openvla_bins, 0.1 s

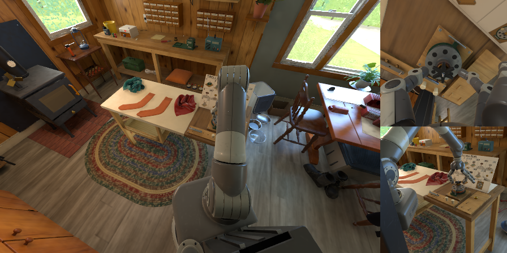R 243 -89 1058, 0 61 79, 99 -13 10, 68, tips 0 -46 173, 30 124 157, 0 45 175, -30 124 157. Base. Camera 895, 0 -61 -79

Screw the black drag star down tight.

122 127 125 128 128 128 114 128 128 128 128 128 128 128 128 128 128 128 128 128 128 128
